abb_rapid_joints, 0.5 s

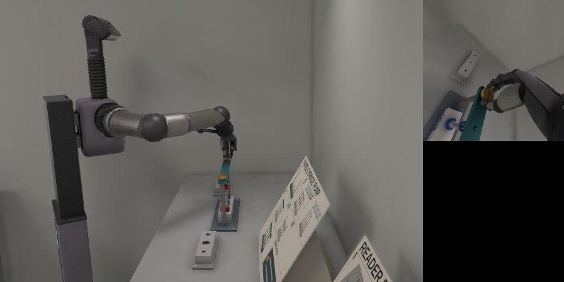R joints 106 81 74 108 -74 -54 -23, 473 -250 188, 0 0 -100, 70 71 0, 23, tips 13 21 105, 20 57 105, 6 56 106, -9 34 55. Torso joints 805. Base. Camera -210 -1712 604, 38 90 -21, 92 -40 -4
MoveAbsJ [106.3,81.1,73.5,108.1,-74.1,-54.4,-23.2], vmax, fine, tool0;
g_MoveTo 23.3;
Set_thumb [12.6,21.0,105.1];
Set_index [20.3,57.4,105.4];
Set_middle [5.6,56.4,106.0];
Set_ring [-8.6,34.2,55.4];
Set_torso [805.3];
Set_base [0.0,0.0,0.0];

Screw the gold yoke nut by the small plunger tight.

MoveAbsJ [107.2,82.0,73.3,122.7,-112.4,-60.9,44.0], vmax, fine, tool0;
g_MoveTo 6.2;
Set_thumb [13.5,34.9,100.9];
Set_index [19.3,52.3,103.5];
Set_middle [4.6,49.6,103.2];
Set_ring [-8.6,34.2,52.4];
Set_base [-0.1,0.0,0.0];
